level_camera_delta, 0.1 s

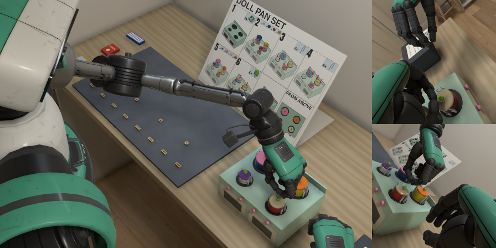R 274 893 537, 4 86 50, 7 -50 86, 12, tips 15 33 124, 21 60 125, 4 61 125, -12 61 122, -28 63 109. L 215 903 665, 1 100 -1, -64 1 76, 0, tips 17 -39 106, 19 -52 107, 6 -44 68, -10 -41 61, -21 -40 55. Base. Camera 1029, 0 71 70, 100 0 0

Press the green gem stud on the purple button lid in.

R499499500500500500500t500500500i500500500m500500500r500500500l500501500 L481491522500500500501t500499500i500501499m500500500r500500500l500500500 B500500500
